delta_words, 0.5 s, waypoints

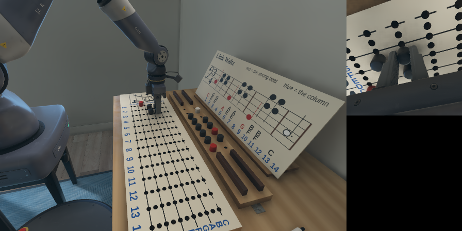R -61 366 677, 0 100 -1, 26 0 -96, 20. Base. Camera 383, 1 50 86, 100 -1 0

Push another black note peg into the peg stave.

R down 2 tipaway 0 open 10 B500500500
